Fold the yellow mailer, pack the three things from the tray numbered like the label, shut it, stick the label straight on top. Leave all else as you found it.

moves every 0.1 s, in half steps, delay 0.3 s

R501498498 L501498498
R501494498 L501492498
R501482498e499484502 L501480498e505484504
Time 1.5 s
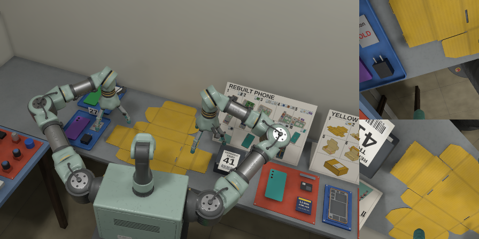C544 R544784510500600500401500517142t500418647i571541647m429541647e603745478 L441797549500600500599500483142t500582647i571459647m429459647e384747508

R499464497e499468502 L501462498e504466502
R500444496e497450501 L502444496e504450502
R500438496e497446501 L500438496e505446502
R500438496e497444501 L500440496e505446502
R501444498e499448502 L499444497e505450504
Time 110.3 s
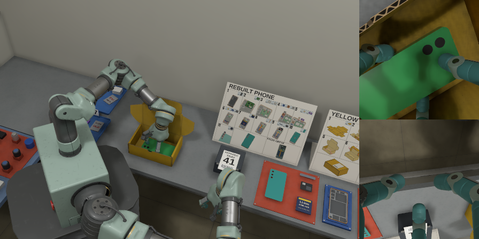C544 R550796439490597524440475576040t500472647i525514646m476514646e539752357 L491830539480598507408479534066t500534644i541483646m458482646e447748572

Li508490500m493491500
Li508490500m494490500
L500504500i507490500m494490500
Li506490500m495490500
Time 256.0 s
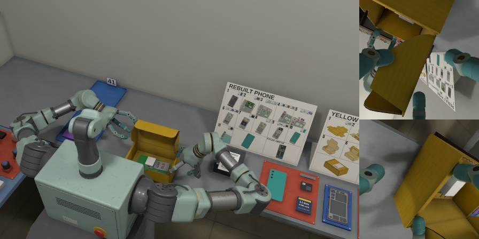C544 R520818500453587516417451527091t500447647i546526646m454526647e583771430 L462802538582547468484573566069t500543647i537479646m463479647e358780513

L494468499530554463500t500502500i502499500m498499500
L498470499530554463500
Rm502495501 L509472495528546467500
L522472490520534476500
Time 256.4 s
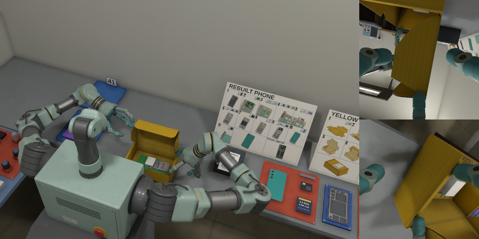C544 R520818500453587515417451527091t500447647i547526646m454527646e583771430 L460796538579536451520561577073t500544647i538478646m462478647e363779517

L538474484513520486500t500499500i499500500
L554478478
Rm502494501 L554486478505504498500t500498500i498501500m502502500
Ri495489501 L538494478508500497500t500493499i492505499m509505499
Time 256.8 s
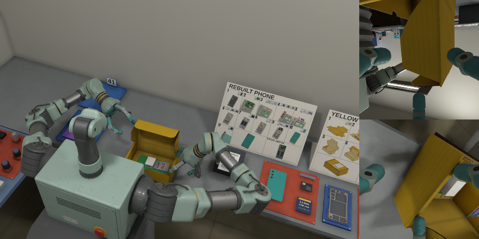C544 R520818500453587515417451527091t500447647i547527647m454527646e583770430 L462791537571531436549544575075t500545647i539477646m461477647e372776522

L519498482511500496500t500499500i499501500m501501500
L506502483511498494500t500492499i491506499m509505499
Rm502494500 L503504479518500493500t500498501i499501501m501501501
Ri495489500 L501508472530502492500t500496499i495503499m506503499
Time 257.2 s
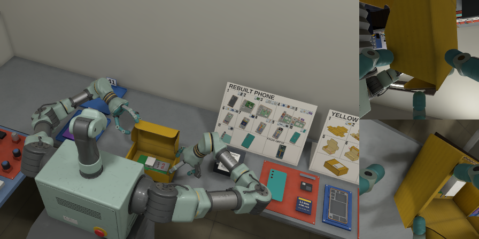C544 R520818500453587515417451527091t500447647i547527647m454527647e583770430 L470789533569532435552539576065t500541646i535480646m465480646e378776523

L503512464543504491500t500500501i501499500m500499500
L500516461552504491500i501499500
L498520455556506492500m499499501
L495522456554506491500e464510482
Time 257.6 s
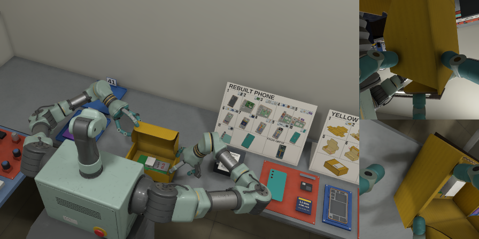C544 R520818500453587515417451527091t500447647i546527647m454527647e583770430 L470791530571537440554527580057t500537646i531482646m468482646e375778522

Ri495490500 L495526456552506492500t500498499i500500501e467512481
Rm502492500 L495530458549504493500e468514479
L494532460546504494500t500491498i495503499m507503498
Ri494492501m502490500 L494534460544504494500t500486497i490506497m511506497
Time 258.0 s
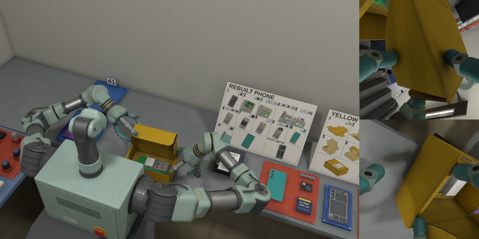C544 R520818500453587514417451527091t500447647i546525646m454528647e583770430 L470794524572551452557498582063t500542647i533481646m466480647e368778519

Ri494493502m502489500 L496538461543504493500t500479496i485509495m517509495
Ri494494502 L496542461543504493500t500473493i481512492m523514491
Ri494495502 L498536466535504496500t500476495i489509496m516509494
Ri493496502m501487500 L499532469t500478496i494507498m512505496
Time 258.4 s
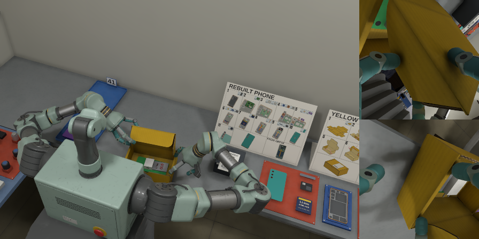C544 R519818500453587514417451526091t500447647i547524646m455530647e582770431 L468798520574558466556475579062t500546647i529483646m468480646e362780515

Ri494497501m499487500 L501522478506506501500t500479496i500505500m510502497
Ri495498500m498487500 Lt500479496i503505501m510501497
Ri496498500 L503516484
Ri497498500m496486501 Lt500477496
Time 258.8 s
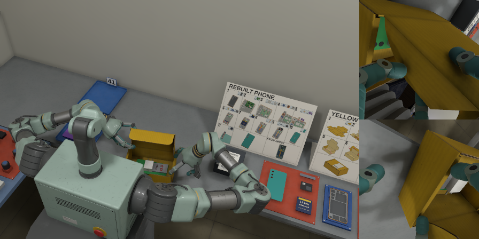C544 R519819500454587514416451525088t500447647i545523647m458530646e582771431 L467802517577561481554455571051t500548647i516484641m472488645e356782512

L503512488t500488499i501503501m505501499
Ri498498500m495486501 L503508493t500499500i500500501m501500500
Rm494485501 L503502499t500501500i501499500m499499500
Ri499498500 L505494504t500501500i502498500m499498500
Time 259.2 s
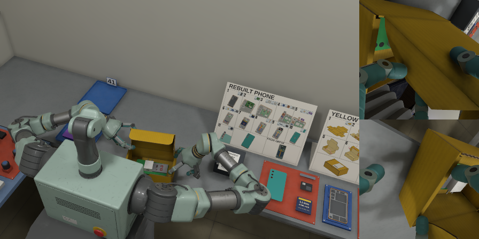C544 R519819500454587516416452525088t500447647i544525647m458529646e582771430 L467802517577560481554454571052t500549647i516484641m472488645e356782511

Rm493484501 L502490510
Ri501499499 Lt500501500i503499501m498499500
Rm493483500 L499496506t500505500i515494503m490493500
Ri502500499m492483500 L498496504t500506499i521493504m487490500
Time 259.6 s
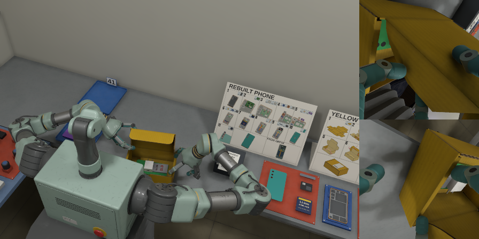C544 R519819500454587517416451525088t500447647i543525647m457530646e583771430 L467802517576561478556456570056t500552647i516483641m470487646e357782512

Rm492482500 L498496504t500506500i521493504m489490501
Ri502500500m491482500 L497496503t500501500i514496502
Ri501501500m491481500 L497498503t500501500i510496501m495496500
Rm490481499 L497498503t500499500m497497500
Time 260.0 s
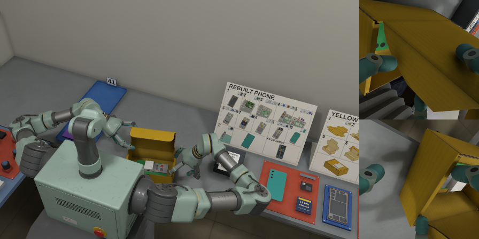C544 R519819500454587517416451525088t500447647i544525646m457530646e583771430 L467802518576561477556456570078t500557646i532478645m460479646e357781512

Rm490480499 L490496502t500499500i505498500m497497500
Rm490480499 L476494505t500497500
Rm489480499 L457490507
Rm489480499 L441486509m499500500
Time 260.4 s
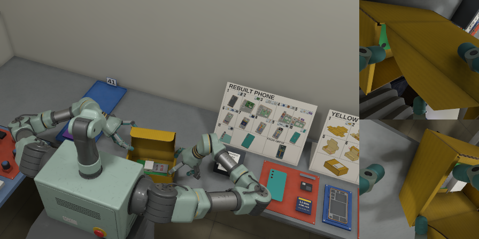C544 R519819500454587517416451524089t500447647i545526646m456529646e583771430 L466801519576561478556456570093t500558647i545473646m454474647e357780512

Rm489480499 L436484506498496504500t500497500i497502500m503502500
Rm489480499 L441488500495492506500t500498500i500501500m501501500
L457494489491484511500t500498500i497502500m502501500
L473498481486474516500t500493500i490506500m509505499
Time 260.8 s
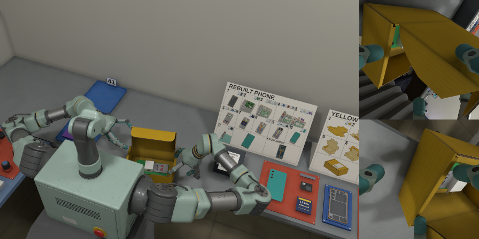C544 R519819500454587517416451524089t500447647i545526646m455527646e583771430 L459800520576561478556456570093t500555647i547473646m453473647e351778510

L486502476485468519500t500496500i496502500m504502500
L494504475481464522500t500497500i496502500m504502500
L497506472480464524500t500490499i489506499m510506499
Rm493483500 L497506472480464524500t500498500i498501500m502501500
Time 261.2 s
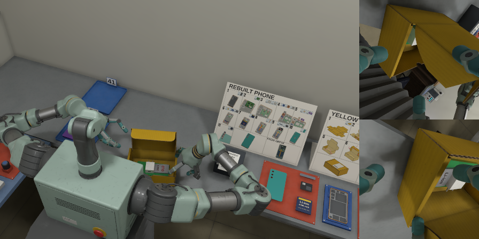C544 R519818500454587517416451524090t500447647i545526646m453525646e583771430 L451799519574565482551464578080t500550647i541477646m459476646e344774507

L498506471480464524500t500492499i491506498m510506498
L497506472481462522500t500499500i503499500m498499500
L497506472481462522500i499501500m501501500
Rm494483500 L497504472481462522500t500496500i495502500m505503500
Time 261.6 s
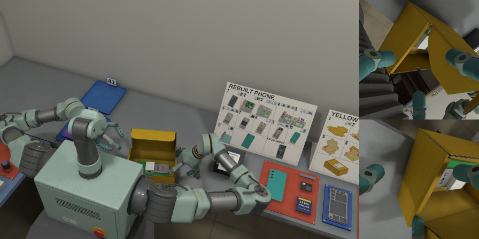C544 R519818500454587518416451524090t500447647i545526646m453526646e583771430 L450800515568573489537479590068t500544646i535480646m464479646e344773507

Rm494484500 L497506472479464523500t500496501i498501501m502501501
L499508473479464523500t500500501i500500501
L502510475480464524500t500493499i492504499m508505499
Rm495484500 L504512476480464524500t500496500i498501500m502501500
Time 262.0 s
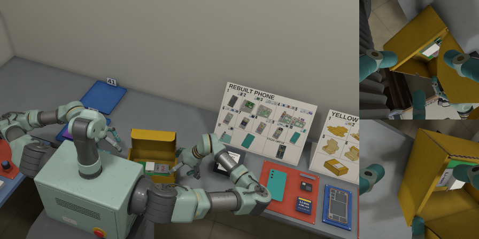C544 R519818500454587518416451524090t500447647i545526646m453526647e583771430 L449802510559580495518493598059t500540646i531482646m468482646e347773510

L512516477480464524500t500495500i497502500m503502500
L518524480480462524500t500499500i499501500m502501500
Rm495485500 L526530481480462524500t500493498i490506497m510506497
L531536485480462524500t500497500i499500500m501500500
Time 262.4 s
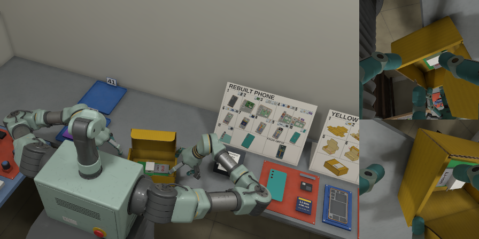C544 R519818500454587518416451524090t500447647i545526646m453526647e583771429 L449804506549587497497506600050t500535646i528484646m472484646e353774514

Rm496485499 L529530489482468520500t500492498i491505497m509505497
Lt500500501i502499502m497499502
Lt500497499i496503499m504503499
Lt500502501i504498502m496498502
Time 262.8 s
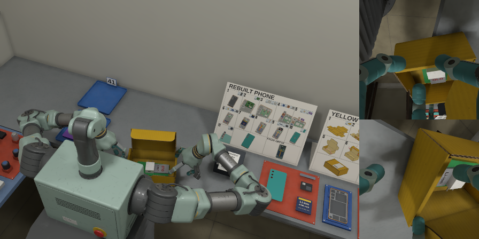C544 R519818500454587518416451524090t500447647i545526646m453526647e583771429 L453810503537593496474515595040t500530646i523486645m477486645e365777518

Lt500501501m497498501
Rm496484500
hold
L507502494497496501500
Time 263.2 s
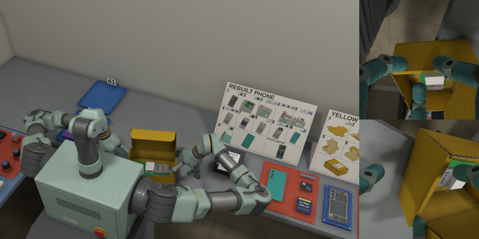C544 R519819500454587518416451524090t500447647i545526646m453527646e583771430 L454811503534594494467517593035t500527645i521488645m479488645e370778520

L516506483493490501500
L524514476488486501500
Rm497484501 L524520476488486501500
L521528483493490501500
L517534490
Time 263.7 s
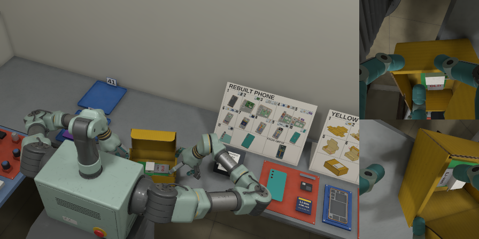C544 R519819500454587518416451524090t500447647i545526646m453527646e583771430 L454811502534594494467518593041t500529647i524486646m475486646e371779520

L515540496
Rm497484500 L512540499
L510534498
hold
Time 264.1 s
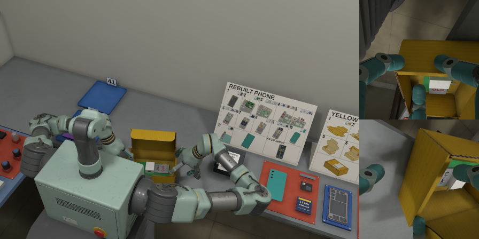C544 R519818500454587518416451524090t500447647i545526646m453527647e583771429 L459816498533594491460523589041t500529647i525486646m475486646e375784519

Rm497484500
hold
Rm498484500 Lt500498499i498501499m502501499
Lt500494498i492504497m508504497
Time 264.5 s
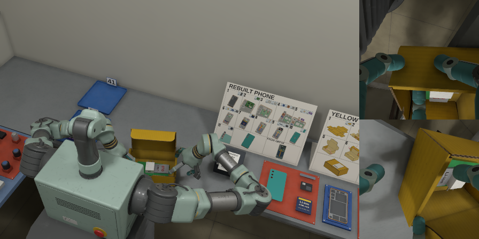C544 R519818500454587518416451524090t500447647i545526646m454527647e583771429 L460822498533594491460523589041t500529647i525486646m475486646e375787517

L502498501t500498499i497501499m503501499
Rm498484499 Lt500495499i493504498m507504498
Lt500501501i501500501m499500501
Lt500497499i496503499m504503499
Lt500502501i503499502m497499502
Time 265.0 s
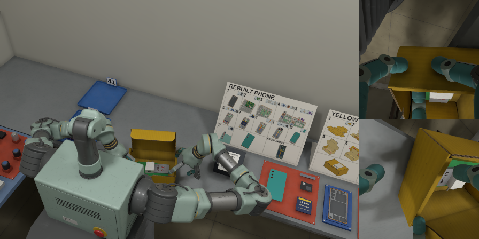C544 R519818500454587518416451524090t500447647i545526646m454527647e583771429 L460822498534594491460523589032t500525645i520488645m479488645e375787517

Lt500497499i496502499m504502499
Rm498484500 Lt500500502i503498502m498498502
Lt500499500i497501499m503501499
L501500498t500500501i501500501m499500501
Lt500497499i497502499m503502499
Lt500492497i491505496m509505496
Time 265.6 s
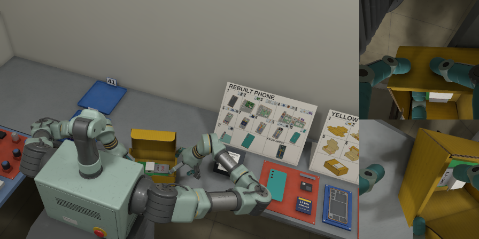C544 R519819500454587518416451524090t500447647i545526646m454527646e583771430 L461822498534594491460523589027t500523646i518490646m482489646e376787517

Lt500499500i499500500m501500500
Rm499483501 Lt500497499i496502498m505503498
L500498500t500494498i493504497m510506495
Lt500492497i490506495m512507494
Lt500491496i487507493m516509491
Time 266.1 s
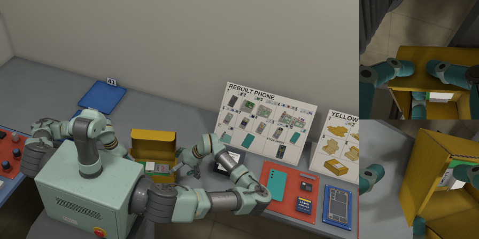C544 R519819500454587518416451524090t500447647i545526646m453527646e583771430 L461822498534594491460523589018t500518644i513493644m485491645e376787517

Lt500499500i495501498m509504496
Lt500501500i498498500m507503497
Lt500499499i496498499m510505495
Rm499483499 L503498499t500498499i496499498
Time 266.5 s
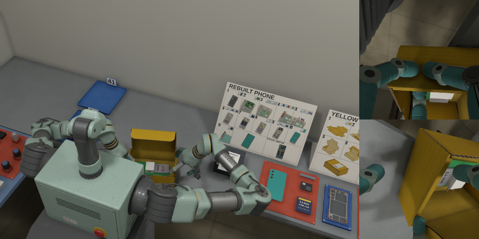C544 R520818500454587518416451524090t500447647i545526646m454527647e583771429 L461822498533594491460523589010t500513643i510498642m486492644e376787517

Lt500495499i493500498m513507494
hold
Lt500494498i492501497m514508493
Rm499484500 Lt500493497i490502495m516509491
Lt500491495i488503493m518510489
Li488503493m519511488
Lt500489495i487503493m520512488
hold
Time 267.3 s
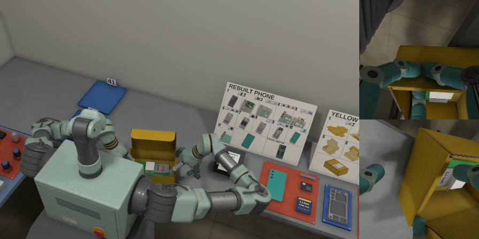C544 R519819500454587518416451524090t500447647i545526646m454526646e583771430 L461822498533594491459523588008t500512643i508500642m486492645e376787517

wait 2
R503508497
R504500495
R506494496
R510488498
R521484496m502494500
R537480495m501506500
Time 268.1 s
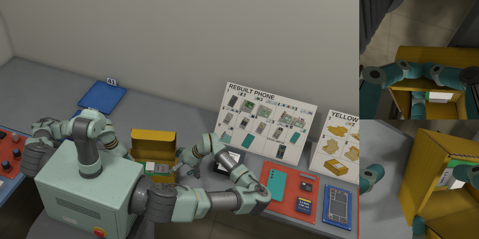C544 R520818500455587517416452525090t500447647i545526646m452523647e583771430 L461822498533594491459523588007t500511644i507501641m486491646e376787517

R553480493m500511500
R557480495m500511500 L499500497
R549476504503492499500m501509500 L499500506498504499500
R536470514503484497500m501505500 L501498518498508499500
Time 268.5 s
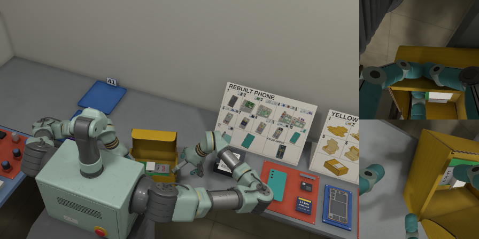C544 R523817500455588515416453527087t500447647i545526646m453514647e584769429 L461822499533594491459523588007t500511644i507501641m486491646e376787517

R524464520506478496500 L502498536499514497500
R520460524506476496500 L503500547501518498500
R520460524506476496500 L502500555501520498500
R519462522506478496500 L503500556501520498500
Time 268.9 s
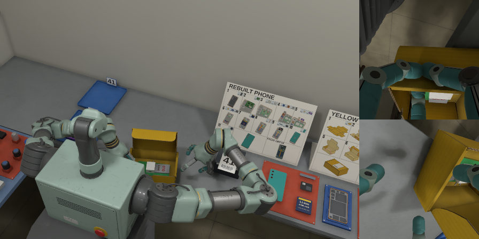C544 R532813500455588514415453524089t500447647i545526646m454526647e585765427 L461822499533594490461523589006t500511643i506501641m486491646e376787517

R513474515505484498500 L503500556500522500500
L505500557501522498500
R500494500 L506500555500522500500
L506500555501520498500
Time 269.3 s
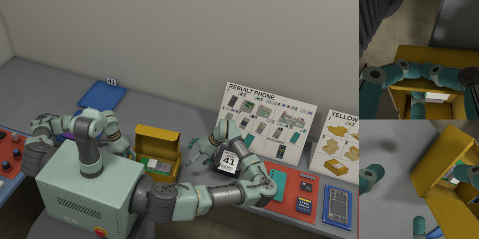C544 R536806504455589511412454509089t500447647i545526646m454526647e585761431 L462822509532594486472523593006t500510643i507501641m487491646e375784519

L508500556503520499500
R498498499 L507500553501520498500
L506500546500518500500
R500500504500496500500i501501500 L504500535500514500500t500493496i489500495m517512489
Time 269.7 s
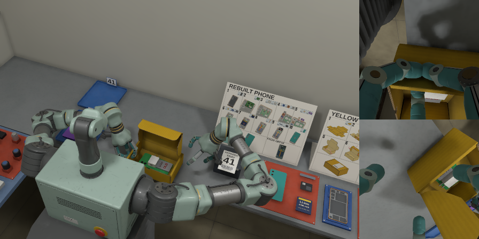C544 R536805505455589510411454506089t500447647i545526646m454526647e585760432 L463822518530594482484524596006t500510643i507501641m487491646e376780521

R506504525505478498500 L501500522t500496498i492498498m513510492
R514508552511458494500t500499500i501501500m499501500 Lt500498499i496499499m509507495
R520512573517442492500 L498500504t500499499i498500499m503503498
R522514582519436491500i501501500m498501500 Lt500500499i501500500m499500500
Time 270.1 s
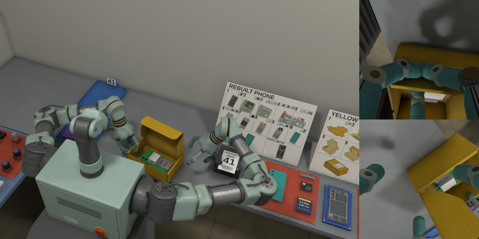C544 R537805505455589510411454506090t500447647i545526646m454526647e585760432 L464822525528594479493523597006t500510643i507502641m487491646e379777524

R522514582519436491500 Lt500501500i502499500m498500500
R521514580519436491500t500499500i501501500 Li501500500m500501500
R512514576519434491500i501500500 Lt500501500i501500500m500501499
R499514570519436491500 Lt500503500i503499500m498499499
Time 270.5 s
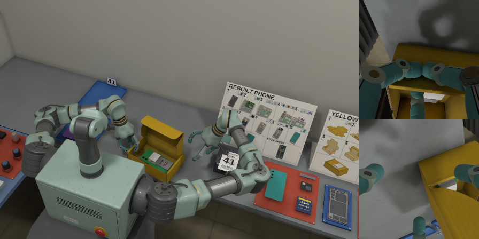C544 R540808517456590504413458473092t500446647i546527646m453527647e581758444 L465822526528594479494523597009t500512643i508500641m486489646e380776524

R479518567517442490500 Lt500510502i510492503m492497500
R458522564517450492500t500499500i501501500m499501500 Lt500507502i508492504m494499500
R436526559514456493500 Lt500511502i512489504m492497501
R421526554513460495500t500499500i502501500m498501500 L496492498t500507501i507493502m497499500
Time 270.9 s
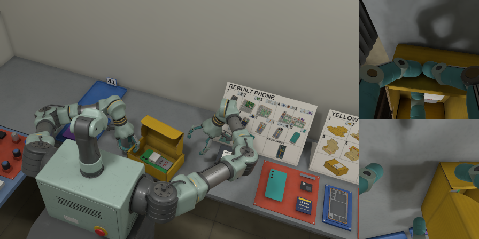C544 R542811530459591497428466439093t500445647i547527646m453527647e572754459 L465822526528594479494523597013t500514644i510499641m484488646e380776524

R412528550511460494500t500499500 L489472500t500509501i509493502m495497501
R410528550511462494500m499500500 L481446503t500505500i505496501m497499500
R410526545511466494500 L474430508497504492500t500506500i506496500m495497500
R415524539509474495500 L472430514492510483500i504497500m497498500
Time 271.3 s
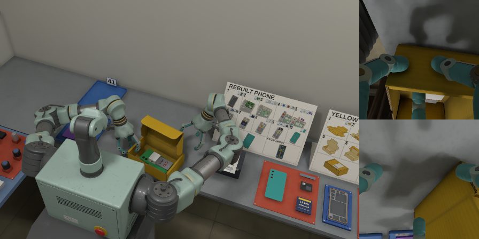C544 R532816540464593494446474420096t500444647i548528646m452528647e561754472 L464822526528594479494523597036t500526646i522488646m477486646e380776524

R419520529505484498500 L471442522485518469500t500505500i505497500m495497500
R425518521503492499500 L471452531479524458500t500504500m496498500
R428516518 L471460535476528450500t500505500i504497500m495498500
R434516514 L476460540474530445500t500504500i504498500m496498500
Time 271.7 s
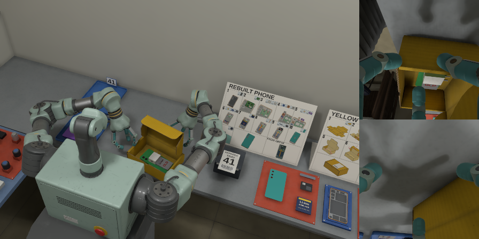C544 R519820548467594493460480410097t500444647i549528646m451528647e547755481 L461813528531592478497525597048t500533646i528484646m472484647e375771525

R452510509 L484460541476528446500t500504500i504498500m496498500
L496458544476528446500t500504500i504498500m496498500
L516454549477528448500t500504500i504498500m496498500
L535452555478528451500t500504500i504498500m497498500
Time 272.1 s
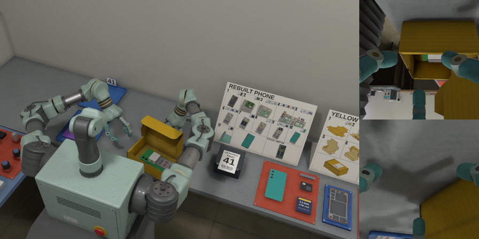C544 R506824552468595493464481409097t500444647i549528646m451528647e537757486 L456804534551575458522536591061t500539646i533481646m467481647e368772522

L545450555479526453500t500504500i504498500m497498500
L548452554480524456500
L535462540486516467500m498499500
L521476521493508482500
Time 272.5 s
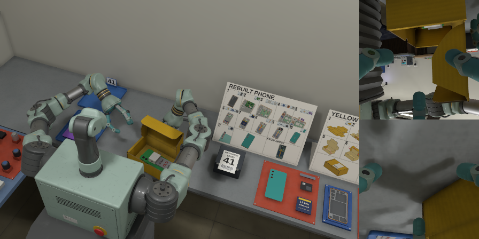C544 R504824553468595493463481409097t500444647i549528646m451528647e534758487 L459797542562551440547537580070t500543646i537479646m463479647e374772524

hold
hold
hold
L500498496
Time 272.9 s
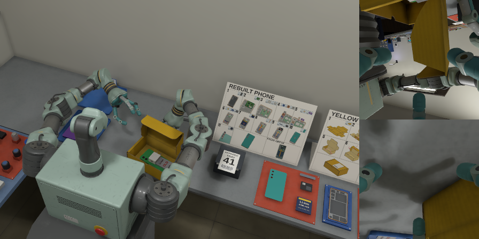C544 R504824553468594493463481409097t500444647i549528646m451528647e534758487 L465791549563534431561534572074t500545646i539478646m461477647e390767529

hold
hold
L501496492
hold
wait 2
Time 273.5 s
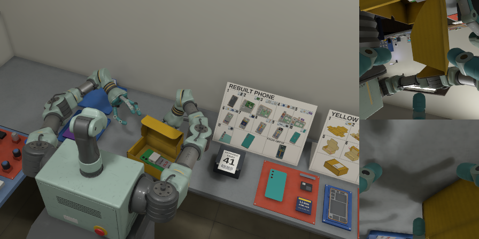C544 R504824553468595493463481409097t500444647i549528646m451528647e534758487 L465791549563534431561534572075t500545646i539478646m461477647e391767529

R502498481499504502500 L523496484500508500500
R505498469497510503500 L544494476500514500500t500499500i499500500m501501500
R505500459494514504500 L563492467499520502500m501500500
R508500458494514504500 L566492466499520502500t500500501
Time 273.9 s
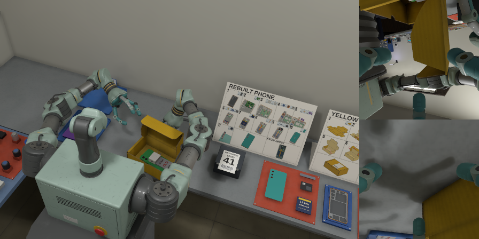C544 R504824553468595493463481409097t500444647i549528646m451528647e534758487 L465791549563534431561534572075t500545646i539478646m461477647e390767529

R506500457494514504500 L556492468500516500500t500496500i495503500m505503500
R505498460494512504500 L541496472500512500500t500497500i497502500m503502500
R502498470494510504500 L525498478501506498500t500495499i495503499m506503499
L513500482503504497500t500489498i487507497m513507497
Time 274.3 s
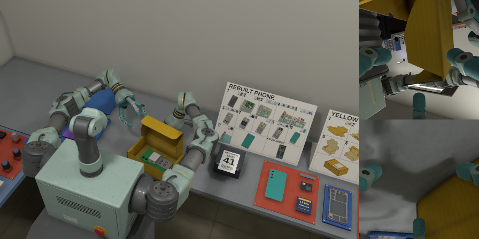C544 R505825548466594493458478412097t500444647i549528646m451528647e542759484 L473790545556534425567535566074t500545646i539478646m461477647e400765530

L503504479514502493500t500499500i498501500m502501500
L494508473527502488500t500495499i494504499m506504499
L488514464542504479500t500502501i504498501m496498501
L485518456553506475500i503498501m497499501
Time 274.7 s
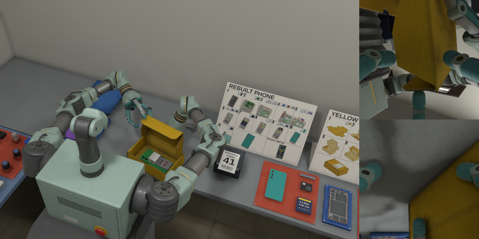C544 R505825543464593492453475415097t500444647i549528646m451528647e547761480 L478790542552534422570534562063t500540646i534480646m466480646e406764530

L482524452558506473500m496498501e418548478
L480528452559506476500m499499501
L479534453559504476500
L482534457554502476500
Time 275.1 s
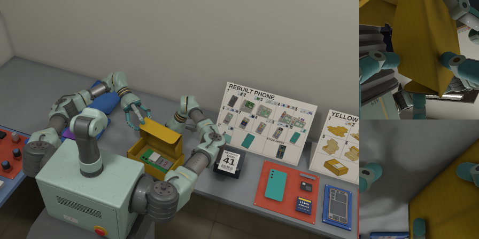C544 R505825543464593491453474416097t500444647i549528646m451528647e547761480 L477793537554544428575514565058t500537646i531482646m467481646e396769529

L488526468539502482500i499501500m502500500
Lt500495499i495503499m507503498
L499504493t500493498i492505498m510506497
Lt500493499
